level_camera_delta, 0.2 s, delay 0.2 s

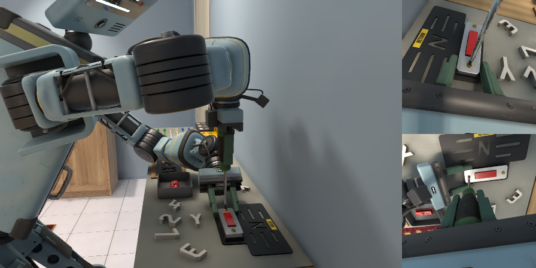R 56 224 742, 1 100 1, 21 1 -98, 29. L 56 361 746, 10 50 -86, -99 1 -11, 42. Base. Camera 381, 0 22 98, 100 1 0

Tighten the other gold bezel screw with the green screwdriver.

R499505499501599501471 L500500500500500500488 B500500500
